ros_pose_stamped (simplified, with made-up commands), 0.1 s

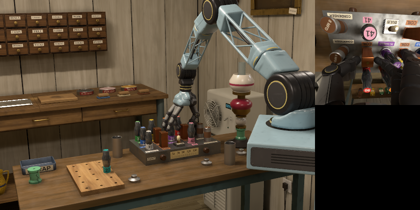R 583 -574 132, 3 4 -100, 76 65 5, 37, tips 0 -31 174, 30 100 174, 0 29 178, -30 100 174. Base. Camera 44 1346 669, 33 -92 -21, -94 -33 -3
pose: {position: {x: 0.5830, y: -0.5742, z: 0.1324}, orientation: {x: 0.418, y: 0.908, z: 0.024, w: 0.007}}
gripper: {position: 0.0373}
thumb: {thumb_x: 0.0000, thumb_y: -0.0314, thumb_z: 0.1741}
index: {index_x: 0.0303, index_y: 0.0999, index_z: 0.1745}
middle: {middle_x: 0.0000, middle_y: 0.0293, middle_z: 0.1776}
ring: {ring_x: -0.0303, ring_y: 0.0996, ring_z: 0.1738}
base: {forward: 0.0000, left: 0.0000, turn_left: 0.000}

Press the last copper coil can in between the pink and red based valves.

pose: {position: {x: 0.5830, y: -0.5739, z: 0.1467}, orientation: {x: 0.418, y: 0.908, z: 0.024, w: 0.007}}
gripper: {position: 0.0462}
thumb: {thumb_x: 0.0000, thumb_y: -0.0354, thumb_z: 0.1756}
index: {index_x: 0.0303, index_y: 0.1192, index_z: 0.1618}
middle: {middle_x: 0.0000, middle_y: 0.0331, middle_z: 0.1776}
ring: {ring_x: -0.0303, ring_y: 0.1190, ring_z: 0.1615}
